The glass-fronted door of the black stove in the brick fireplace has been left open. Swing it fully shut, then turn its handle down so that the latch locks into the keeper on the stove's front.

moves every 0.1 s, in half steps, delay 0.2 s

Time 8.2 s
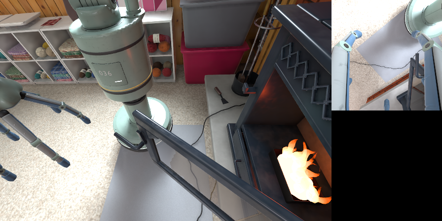C550 R415579294500600500600500491182t500400692i595469692m559581692r441581692l405469692e415462329

hold
Rt500511505i495502503m497495503r503495503l505502503
Rt500553514i474508510m484478510r516478510l526508510
Rt500598509i444518514m465452514r535452514l556518514
Rt500628484i429523510m458442510r542442510l571523510
Rt500613459i438520502m463449503r537449503l562520502
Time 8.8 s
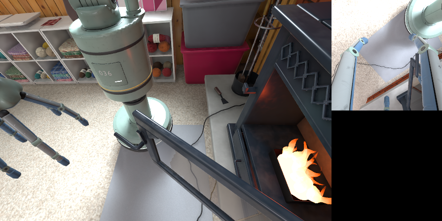C550 R415579293500600500600500491144t500434703i580474698m550568698r450568698l420474698e415462329

Rt500567464i466511499m479471499r521471499l534511499
Rt500517488i491503499m495492499r505492499l509503499
Rt500497503i500500499m501502499r499502499l500500499
Rt500480513i496501488m498498488r502498488l504501488
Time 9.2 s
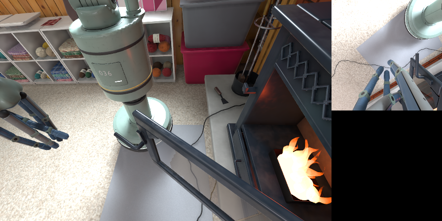C550 R415579293500600500600500491049t500564668i512496705m508511705r492511705l488496705e415462329

Rt500462518i495502461m496495463r504495463l505502461
Rt500448518i499500438m499499438r501499438l501500438
Rt500454512i509497444m502503446r498503446l491497444
Rt500473505m503504467r497504467
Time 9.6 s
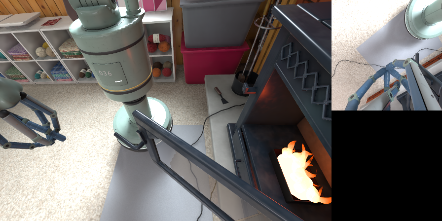C550 R415579293500600500600500491023t500536687i505498680m505507681r495507681l495498680e415462329

Rt500470515m500500479r500500479
Rt500488503i502499496m501502491r499502491l498499496
hold
R505510503503500497500
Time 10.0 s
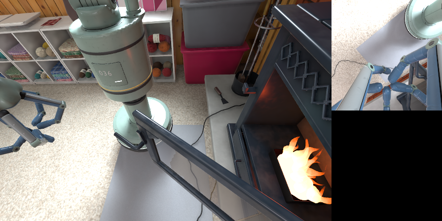C550 R415579293500600500600500491012t500508690i514495635m508512636r492512636l486495635e415462329

R515524506509498489500t500498500
R525542507515496482500t500499500
R533556510520496477500
R538566515521496474500
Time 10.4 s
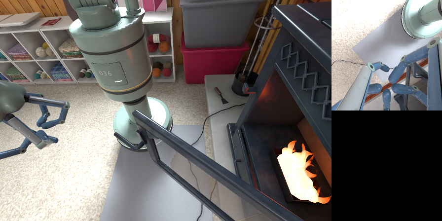C550 R418583294506600505599495491009t500501691i515495633m509513633r491513633l485495633e414465327

R538566513520496472500
R540568514522496472500
R538568515522496472500
R538568515521496474500
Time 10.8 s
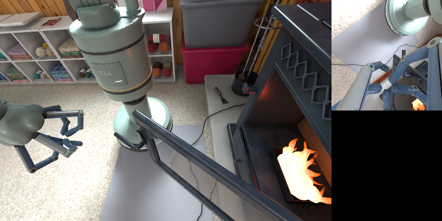C550 R427596298525595521597476492009t500500692i515495633m509513633r491513633l485495633e409480318

R540570512521496474500
R537564511520496477500
R528552510517498480500
R521538508510498484500
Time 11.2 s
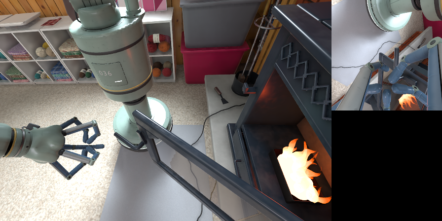C550 R437610302542583537590459490009t500500692i515495633m509513633r491513633l485495633e412504308

R515526506507498489500
R509512503
hold
R501502502
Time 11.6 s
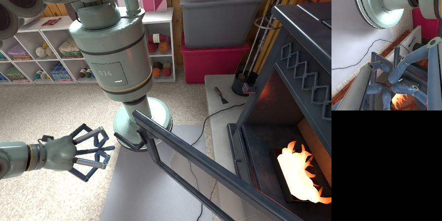C550 R441617304549575544586450488009t500500692i515495633m509513633r491513633l485495633e414521303

R500502500
hold
R507502508
R515502520
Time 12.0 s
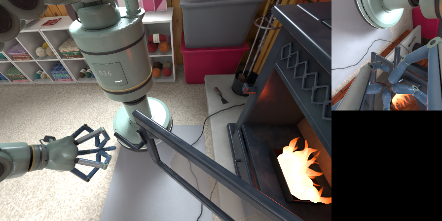C550 R442617304550575544586450488009t500500692i515495633m509513633r491513633l485495633e414521303

R523502531501500497500
R526502536503502497500
R533504542504502494500
R539502555507504489500
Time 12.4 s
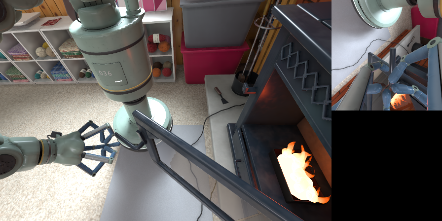C550 R445618309551574545585450487009t500500692i515495633m509513633r491513633l485495633e414519304

R547504567510506486500
R555502573512508486500
R565502576514506485500
R566502575514506485500
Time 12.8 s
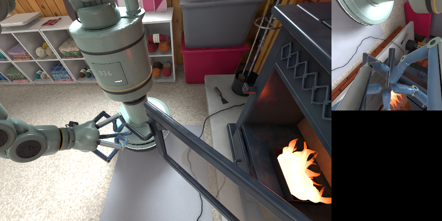C550 R455619321558567547581444481009t500500692i515495633m509513633r491513633l485495633e414519307

R570502572512508486500
R573502569512508486500
R576502566512508486500
R577504563510510486500
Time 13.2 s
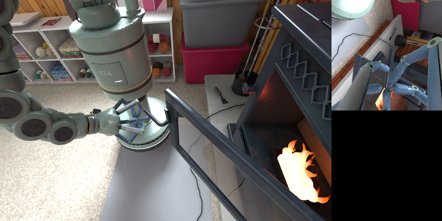C550 R471619337567556549573438472009t500500692i515495633m509513633r491513633l485495633e414523311

R580504560510510486500
R584504557510508486500
R585504554509508489500
R587504554509510489500
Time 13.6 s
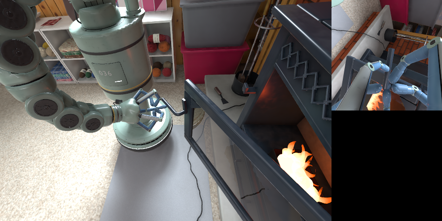C550 R489618350575545549564433462009t500500692i515495633m509513633r491513633l485495633e420531314

R589502549509510489500
R589504542508512491500
R590504544506512492500
R591504546504512492500
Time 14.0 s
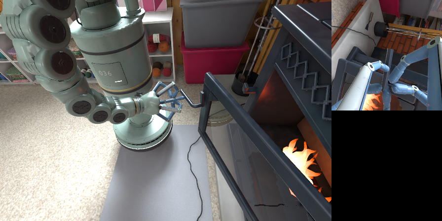C550 R509618361582535546556431453009t500500692i515495633m509513633r491513633l485495633e432539318

R593502546504512494500
R594502543504512494500
R590502538503512495500
R584502532503512495500
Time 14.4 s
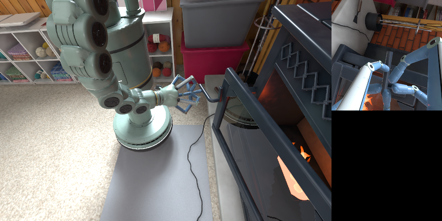C550 R529619370587529541548431446009t500500691i515495633m509513633r491513633l485495633e449546324

R575502524501512496500
R568502520501510497500
R560500516501510497500
R553500514501510497500
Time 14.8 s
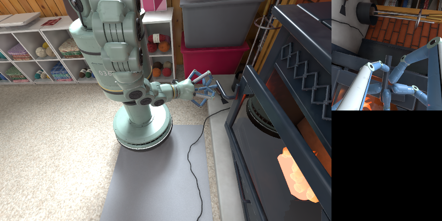C550 R547619376590526535542430442009t500500692i515495633m509513633r491513633l485495633e467549332

R545500510499508498500
R538500507499506498500
R532498507
R527498504500504500500
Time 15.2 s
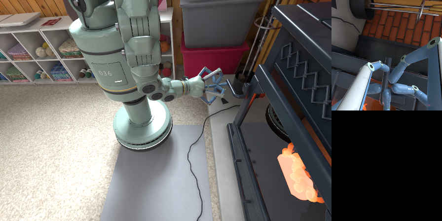C550 R558619378592524530538430439009t500500692i515495633m509513633r491513633l485495633e479551339

R520500504500504500500
R516500503
R511500503500502500500
R509500501
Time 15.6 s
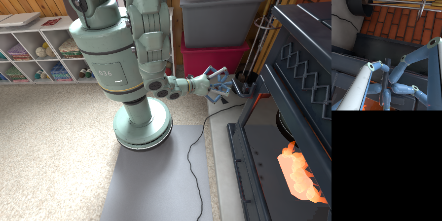C550 R563619379593524528537430438009t500500692i515495633m509513633r491513633l485495633e485550343

R504500501500502500500
R504500501
hold
hold
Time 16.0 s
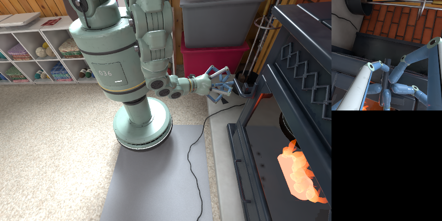C550 R564619379593524527536430438009t500500692i515495633m509513633r491513633l485495633e487550344

R501486502
R503472501
R518472498
R530486496
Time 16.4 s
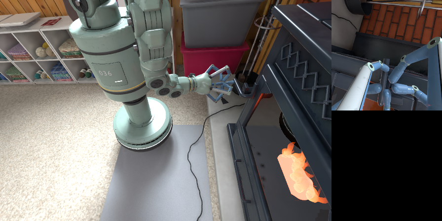C550 R565617379593524527536430438009t500500692i515495633m509513633r491513633l485495633e486550344

R525504498500500500500
R510518499500504500500
R504532499498508501500
R504542494498510501500
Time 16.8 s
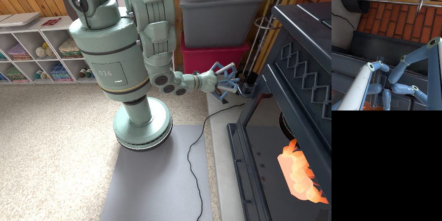C550 R569616378593524527536430438009t500500692i515495633m509513633r491513633l485495633e489546344

R506546492497510503500
R508544487493510504500t500497501
R510540480491508505500e520520517
R509538476491506505500t500496502
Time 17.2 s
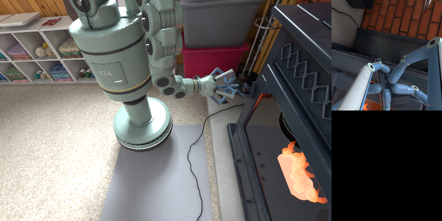C550 R570624377594525521533430437010t500502691i515495633m509513633r491513633l485495633e493552350

R510534472492504507500
R509532470490502508500
R507528464485500507500
R505524465483498507500
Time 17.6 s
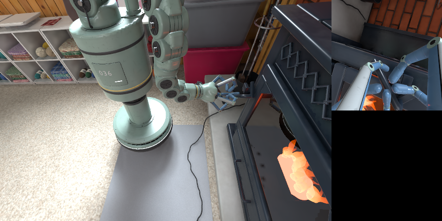C550 R572632372594530516534427440010t500499692i515495633m509513633r491513633l485495633e497556353

R501522464480490511500
R498518467478484511500t500501499
R497512472478482509500t500501499
R496508476480484509500
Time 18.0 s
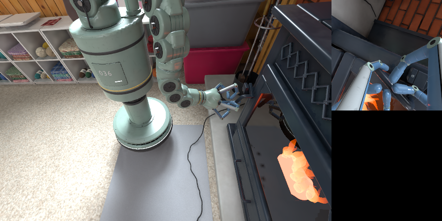C550 R572637365591538517541423452010t500498692i515495633m509513633r491513633l485495633e498556351

R496504480487490506500t500501500
R495504485493496504500
R496504489
hold
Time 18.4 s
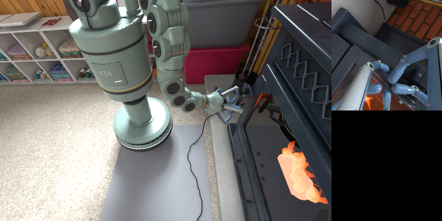C550 R571639360587544521549420465009t500499692i515495633m509513633r491513633l485495633e498553347

R499502496500500500500
hold
hold
hold
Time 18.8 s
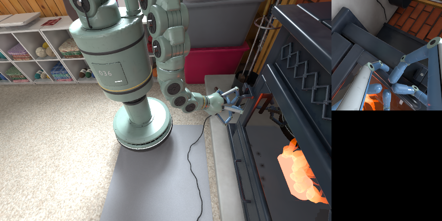C550 R571640360587545521549420466009t500500692i515495633m509513633r491513633l485495633e498553346

R485500501503498501500
R473498507504496501500
R458496507504496501500t500501499
R446492507507494502500e459492463
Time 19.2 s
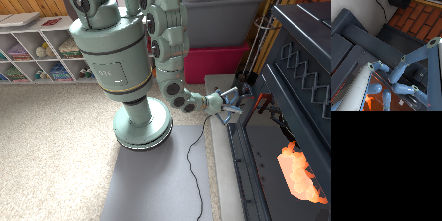C550 R570640360587545522550421466009t500500692i515495633m509513633r491513633l485495633e497552346

R437486500509492501500e445490448
R431480489509492501500t500499500e436484445
R431472480508494499500
R433468474506494500500
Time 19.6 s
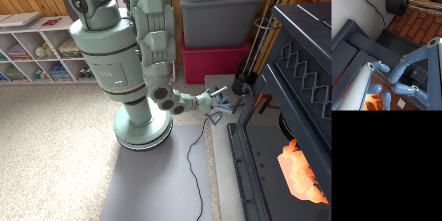C550 R558638361585545527552423464009t500501691i515495633m509513633r491513633l485495633e488551339

R438466470506494500500
R443466466506494500500
R453472471506494500500
R468478479504496501500
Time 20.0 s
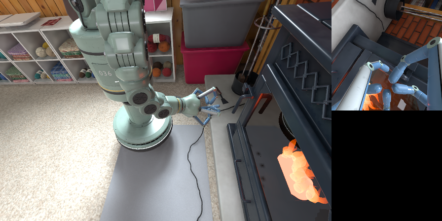C550 R544631355584544531553424462009t500500691i515495633m509513633r491513633l485495633e472545329

R484488490
hold
R500500500
hold
